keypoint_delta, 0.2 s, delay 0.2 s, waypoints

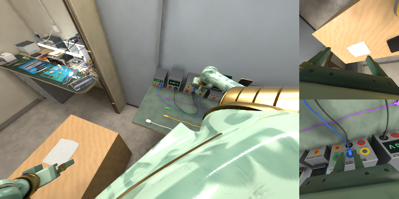R 356 535 533, 13 91 39, -94 -1 34, 25. L -398 516 30, -19 91 36, -88 1 -48, 110. Base. Head -40 51. Camera 660, 0 78 63, 100 0 0

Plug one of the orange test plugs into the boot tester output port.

R477482442484501514480501497 L499500499501501503502499501 B500500500
